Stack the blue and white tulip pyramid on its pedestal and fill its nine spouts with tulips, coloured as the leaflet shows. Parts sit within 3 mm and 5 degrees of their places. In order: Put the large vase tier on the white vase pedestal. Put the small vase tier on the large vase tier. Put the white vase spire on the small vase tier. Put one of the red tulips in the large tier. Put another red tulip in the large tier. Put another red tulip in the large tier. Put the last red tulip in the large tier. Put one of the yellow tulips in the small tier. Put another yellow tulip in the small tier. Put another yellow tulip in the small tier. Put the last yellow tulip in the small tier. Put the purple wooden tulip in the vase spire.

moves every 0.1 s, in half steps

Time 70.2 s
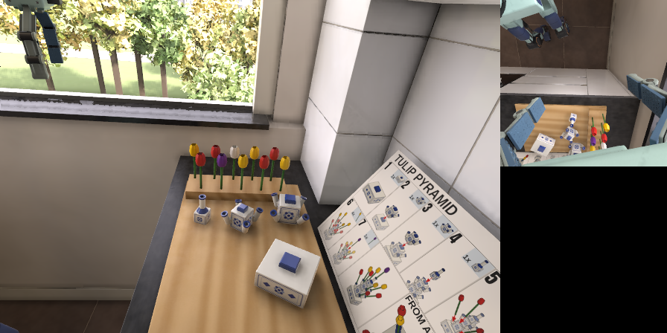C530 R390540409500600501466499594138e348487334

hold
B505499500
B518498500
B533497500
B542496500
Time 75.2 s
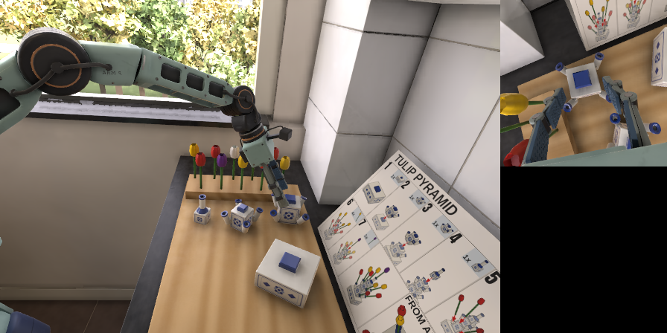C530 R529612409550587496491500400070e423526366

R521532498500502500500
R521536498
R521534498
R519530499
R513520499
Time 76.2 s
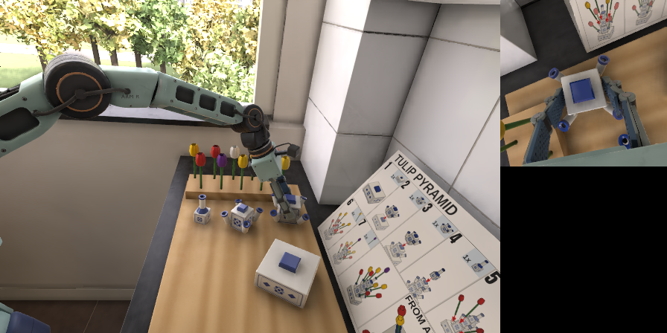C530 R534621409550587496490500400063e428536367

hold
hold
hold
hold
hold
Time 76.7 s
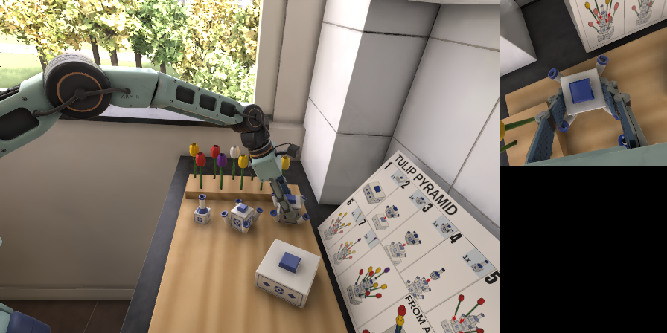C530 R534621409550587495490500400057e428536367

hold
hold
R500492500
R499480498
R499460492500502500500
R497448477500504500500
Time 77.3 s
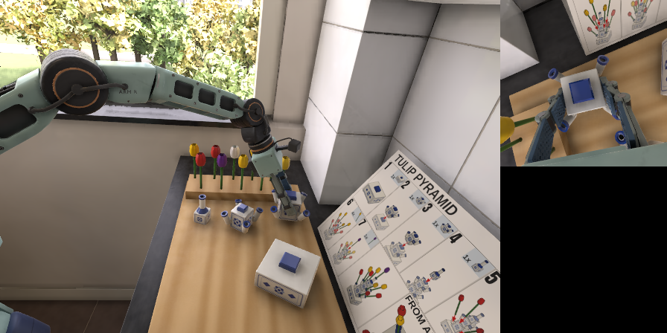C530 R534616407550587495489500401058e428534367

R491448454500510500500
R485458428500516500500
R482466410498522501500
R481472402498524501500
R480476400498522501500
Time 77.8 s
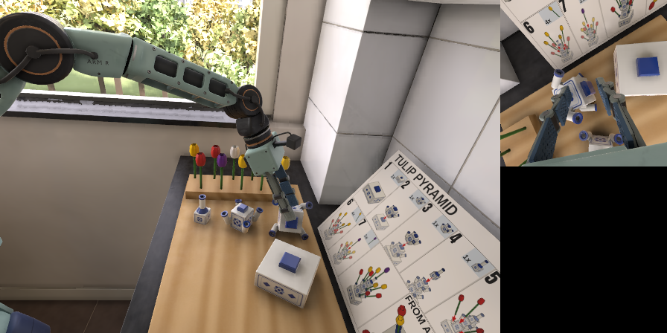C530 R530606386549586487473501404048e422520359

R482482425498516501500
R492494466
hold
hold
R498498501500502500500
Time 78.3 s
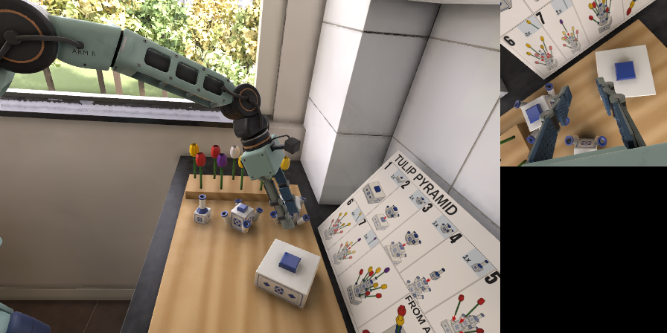C530 R528604379548587484468500405048e419516356

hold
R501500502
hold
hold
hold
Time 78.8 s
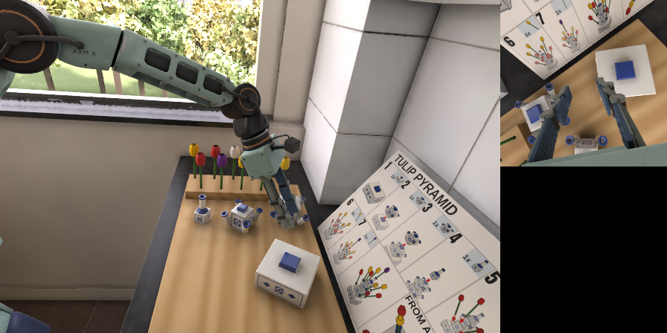C530 R528604379547587484467500406048e419516356

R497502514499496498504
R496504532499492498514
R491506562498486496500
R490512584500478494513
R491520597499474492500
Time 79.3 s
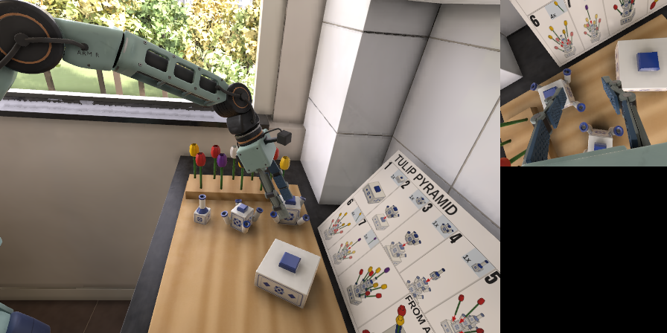C530 R527606394552584489480500402069e418517360

R494526596499474492500
R499524574499480492500
R499518548500488496500
R498508522501494497500
R500502506
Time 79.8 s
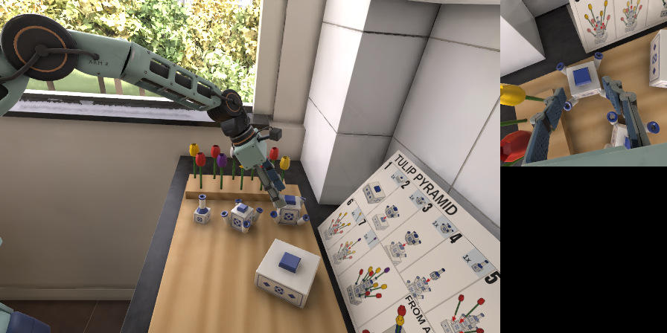C530 R526611408557582496493500400069e418521367

hold
hold
R506506498
R512514497
R520528496500498500500
R526536496
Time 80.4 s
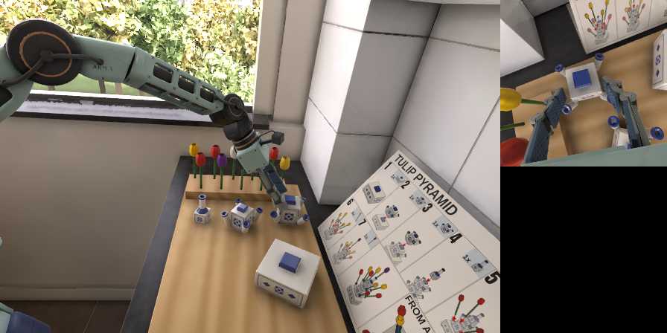C530 R528614408557582496493500400069e420524367

R527536497
R523532499
R517522499
R511514500500500500500
hold
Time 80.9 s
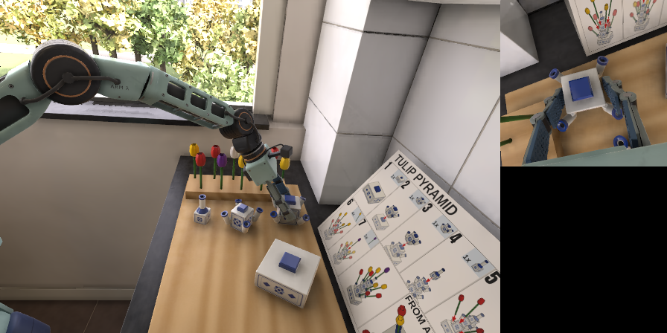C530 R534622407557582496493500400069e425531368

hold
R500500500500500500479
R500500500
hold
hold
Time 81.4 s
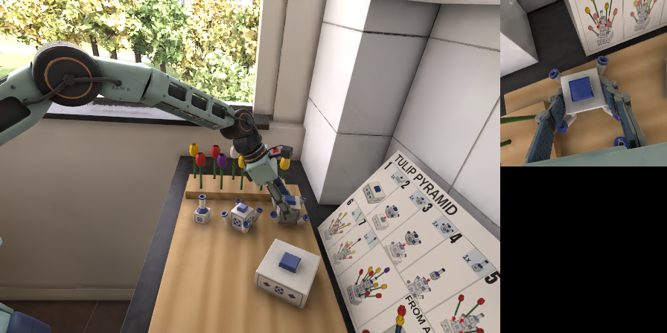C530 R534622407557582496493500400058e425531368

hold
hold
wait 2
R500492500
R499480498
R499462492500502500500
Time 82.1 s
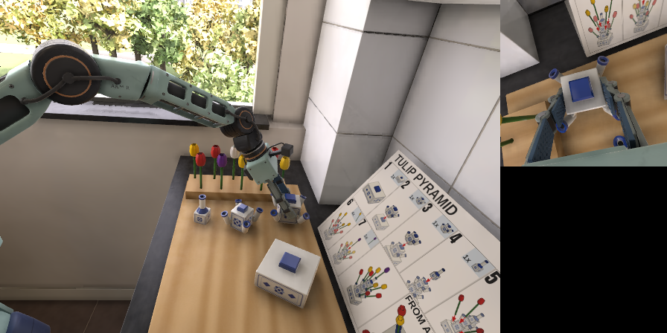C530 R534620407557582496493500400057e425530367

R496450480500506500500
R490446456500512500500
R485452433500516500500
R482460414500520500500
R480466404500526500500
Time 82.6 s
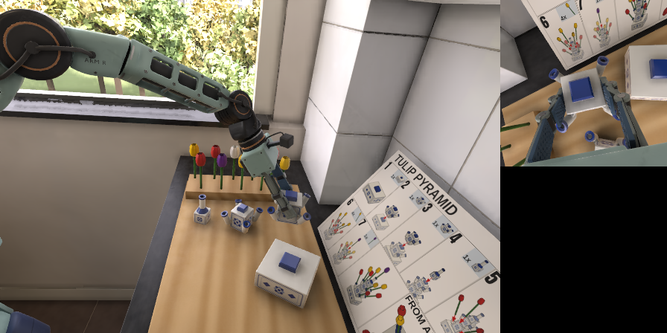C530 R531607391556582488479500402057e420520362

R480472400500528500500
R479476403498526501500
R479482407498524501500e477472486
R481488417500520500500
R484492442500514500500
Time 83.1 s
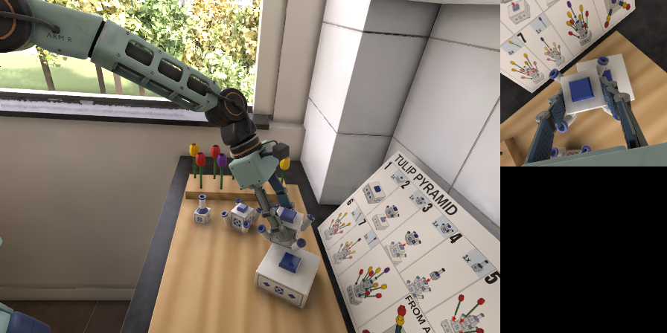C530 R525603366552582477459501409057e413510356

R490494461498510501500
R495496483498506501500
hold
hold
hold
R501500497
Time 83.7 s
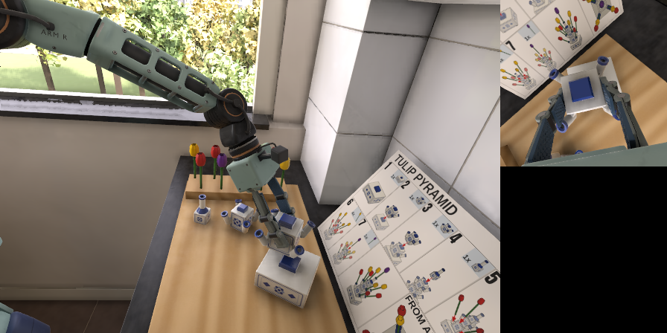C530 R524602363551582475456500410057e413509355

R504500494
R508502488
R510504483
R510508478
R510508476
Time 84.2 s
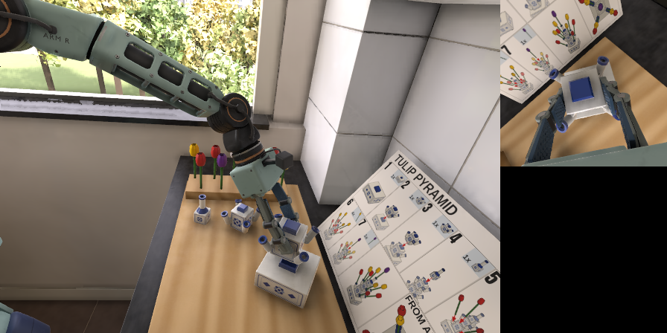C530 R527604359551582475456500410057e414510354

R509508479
R506510484499502498500
R505512491
R501516497
R500514500
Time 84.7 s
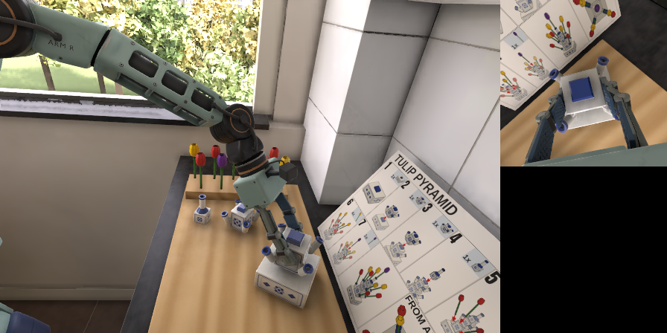C530 R528607356551582474455500411057e416512353

R498514501
R500508500
R500504500
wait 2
R500498500
hold
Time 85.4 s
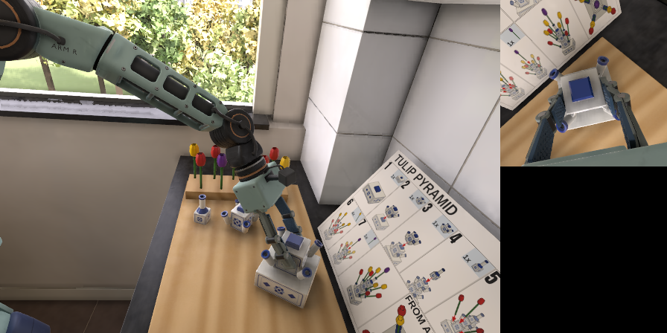C530 R528609356551582474455500411057e417512354

hold
hold
R500500500500500500517
hold
hold
hold
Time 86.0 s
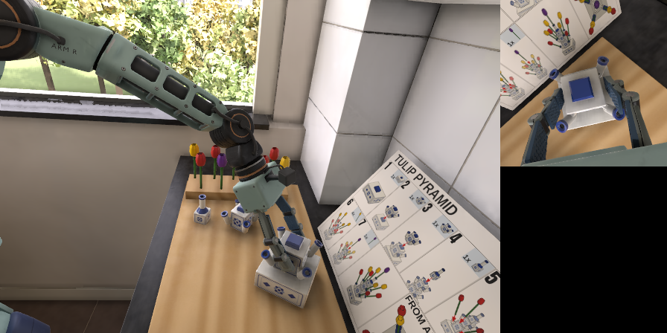C530 R528609356551582474455500411074e417512354

hold
hold
R496494502
R493484503
R486466508
R477452512
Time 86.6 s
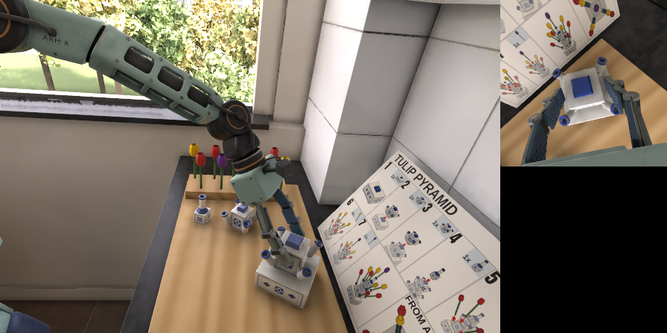C530 R527606357552582474455500411074e415510353

R465444519
R456446529500502500497
R448464546
R444488558501504502500
R451512570
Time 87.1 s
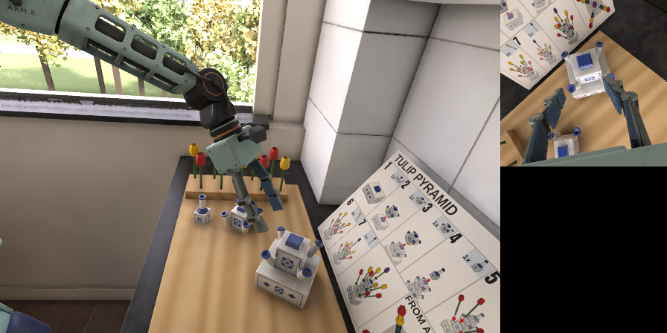C530 R513595368551582474453501412071e404503354

R456530577498504501497
R457540583498504501500
R457540585500504500500
R458536581500504500500
R460534575
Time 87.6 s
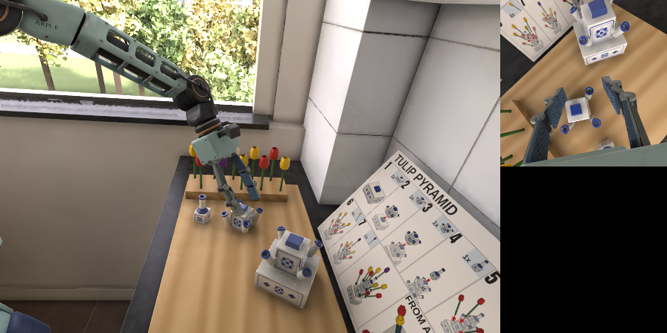C530 R501605390550582471450500413068e402508366

R465532567500502500500
R471524555502502499497
R480516536
R489510520
hold
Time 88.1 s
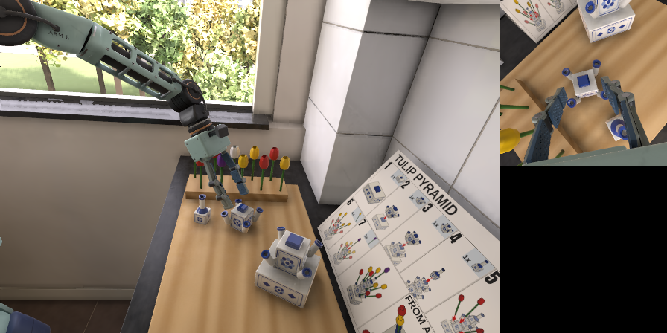C530 R495610401550582471449500414065e400512373

hold
hold
R503508497
R507516495
R513528490
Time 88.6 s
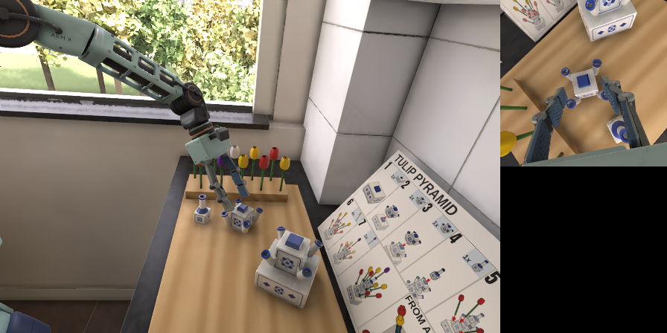C530 R496613401550582471449500414065e401512374

R518536486e512518514
R520538485
R519534488500500500500
R515524489
R508514494
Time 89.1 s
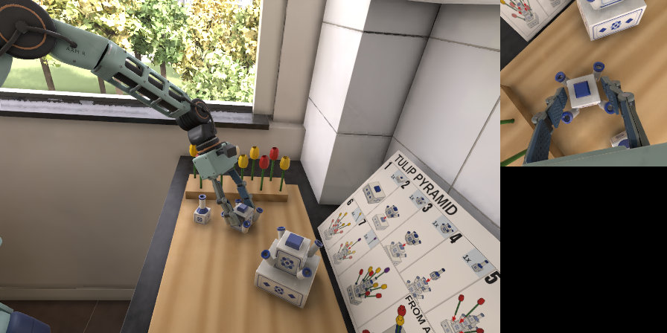C530 R501621398549582471449500414065e405517376

R504506498
hold
hold
R499500498500500500471
hold
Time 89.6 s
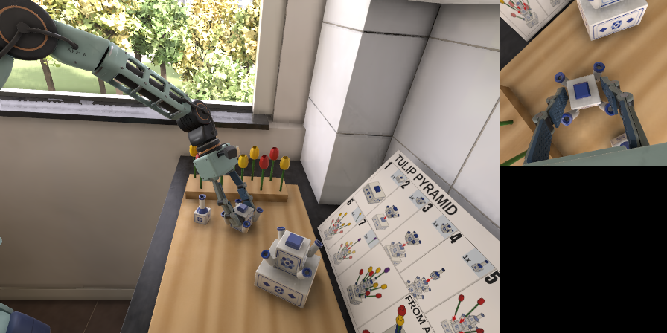C530 R501622397549582471449500414059e405517376

R500500500
hold
hold
hold
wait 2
R500490500
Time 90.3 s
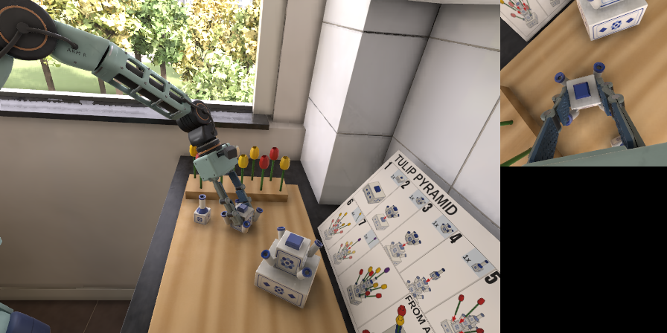C530 R501622397549582471449500414045e405517376

R500478500
R505460491
R510444483
R522434465500498500500
R532434448500496500500
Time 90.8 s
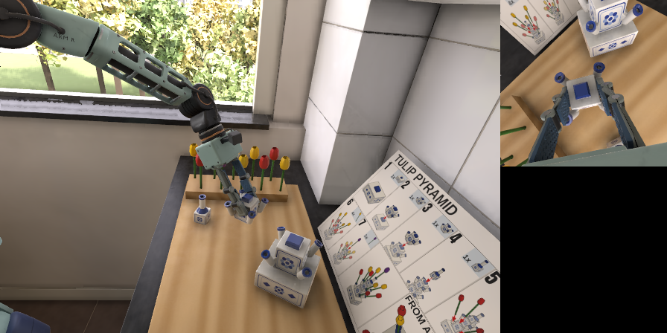C530 R505608392550582471450500413045e404512371

R541436431500496500500
R543438426500496500500
R544440423500496500500
R546442422500496500500
R542448428499496498500
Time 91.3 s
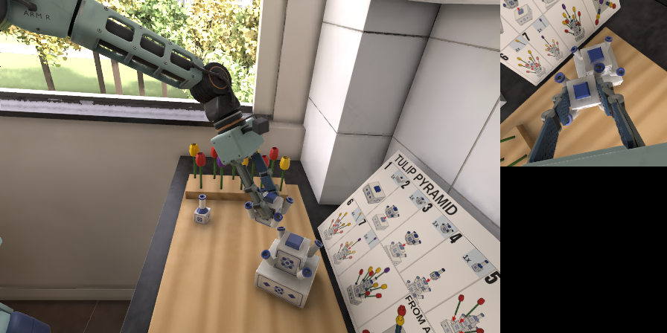C530 R515594373550582474453500412045e406505357

R537454437499496498500
R525468455
R516480472
hold
R501496497
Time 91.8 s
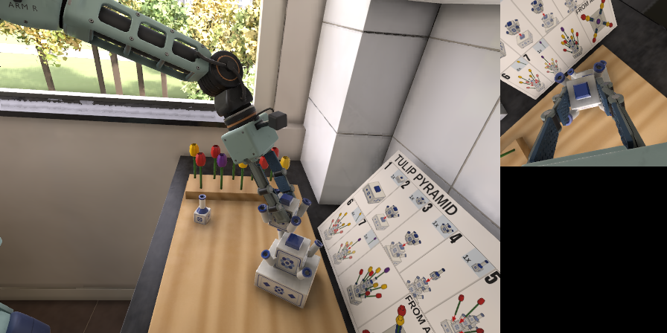C530 R522586362551582474455500411045e407503351

hold
R500500500
hold
hold
R501500497
R506500493
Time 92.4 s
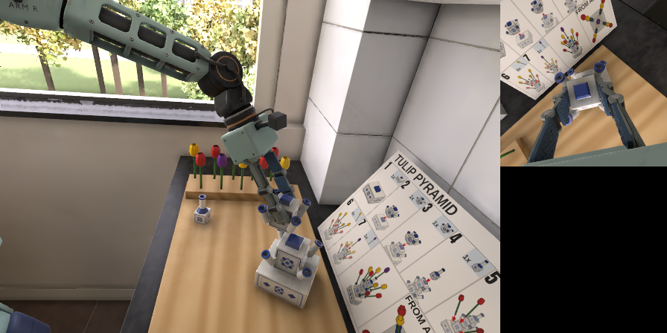C530 R522586362552582474455500411045e407504351

R511504489500498500500
R515506485
R516506482
R518506480501500502500
R518508480
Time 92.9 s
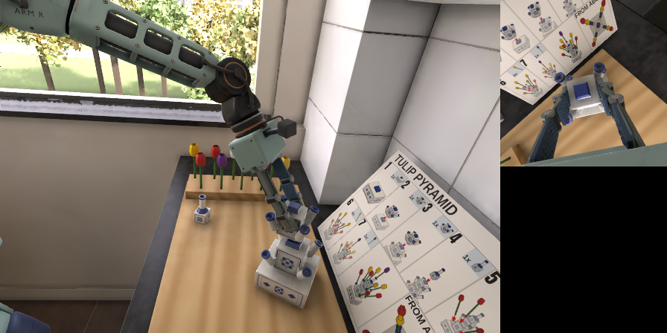C530 R526588358551582475456500410045e410505349

R516510482
R509512490
R503514497
R499516498
R500516500
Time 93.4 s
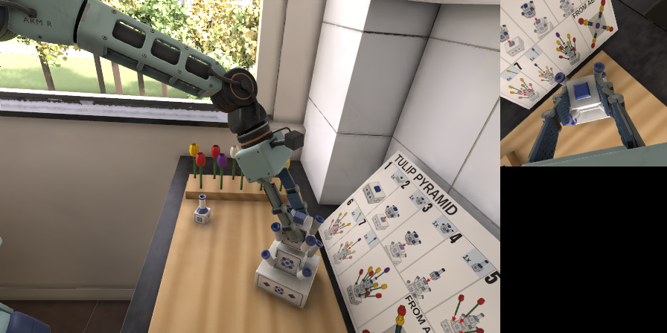C530 R528592356551582475456500410045e413507349

R500510500
R500506500
hold
hold
R498502501500500500517
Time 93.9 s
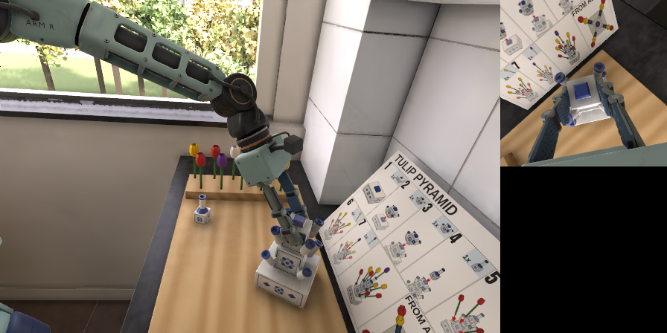C530 R528593355551582475456500410045e413507349

hold
R500502500
hold
hold
hold
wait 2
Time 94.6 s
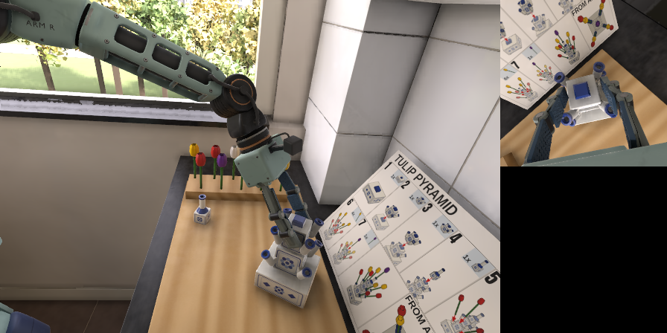C530 R528594355551582475456500410062e413507349

R496490502
R491478504
R480464510
R468454516
R449456523498498501500
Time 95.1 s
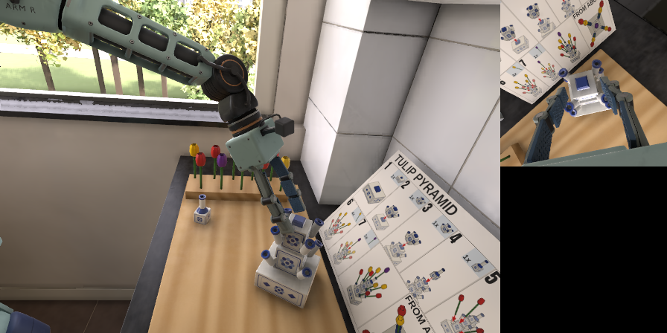C530 R524587358552582475456500410062e408504348

R434464530500496500497
R420478536501496502500
R410490540501496502500
R407498543498494501500
R409504547498494501500
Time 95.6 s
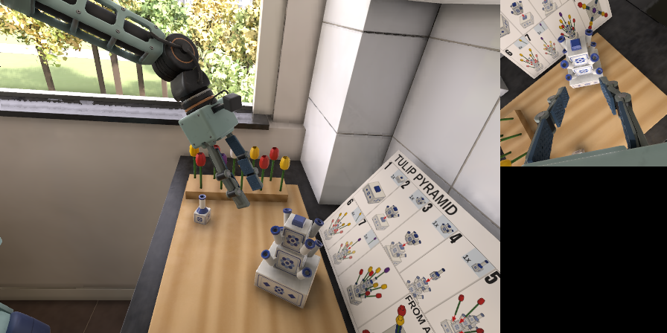C530 R502581367553582477460500408059e392494346

R414512553501494502500
R423522558501494502500
R431534563499494503497
R437542567499494503500
R442552570e490508534
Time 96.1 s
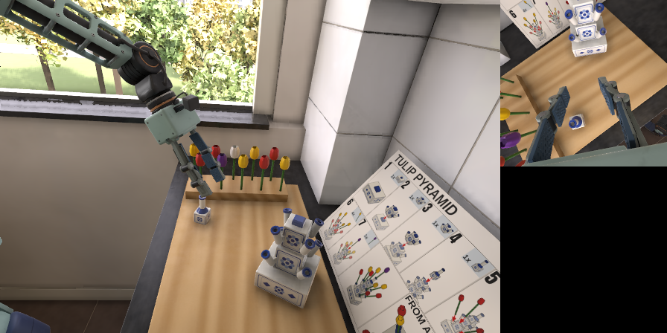C530 R480590385554582480466500406056e383492347

R448556567500494500500
R451566564500494500500
R458574555500494500500
R462580544501494502500
R469576535501494502500
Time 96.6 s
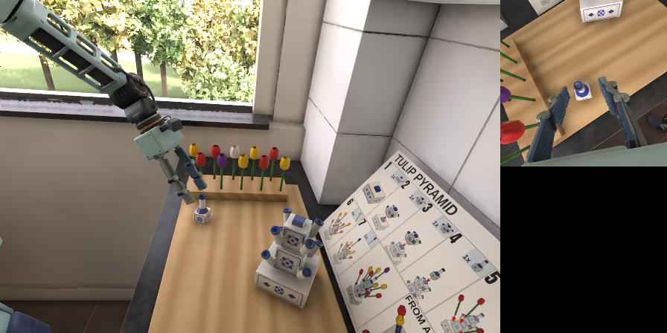C530 R468609400555582483471499404056e384496360

R479558522
R489536511
R495516504500498500500
R498504501
hold
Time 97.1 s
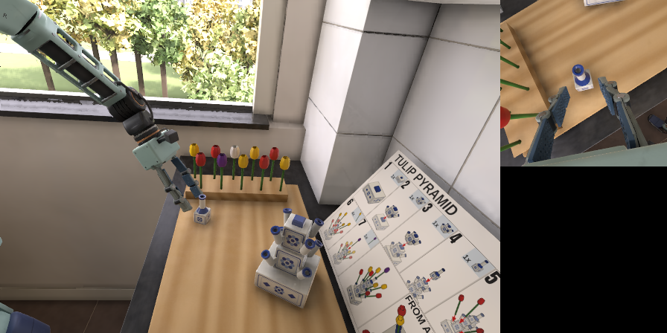C530 R466616403555582484473499404056e385499365

hold
R506506498
R510516498502502499500
R519526494
R523534493503502501500
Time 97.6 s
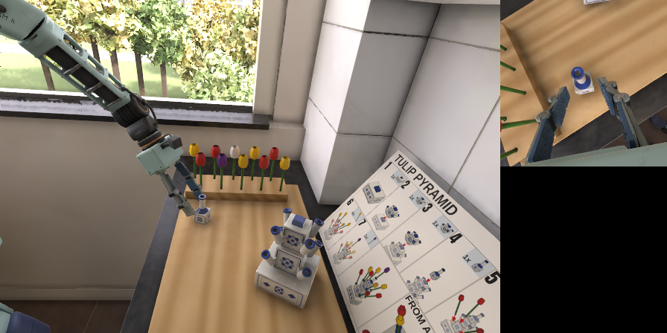C530 R468620402555582484472500404056e387501367

R525536492
R524534494
R517524495
R509516496
R504506498
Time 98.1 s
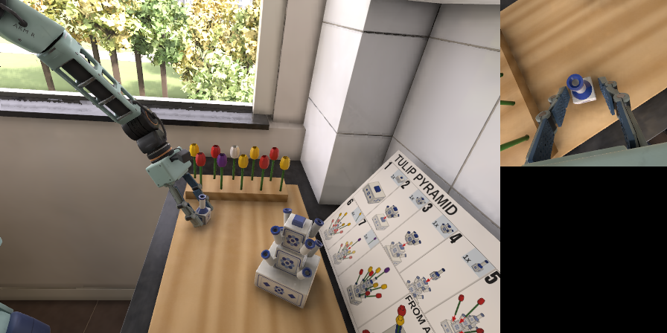C530 R473627401554582484471501404056e391505371

hold
R500500500500500500470
hold
hold
hold
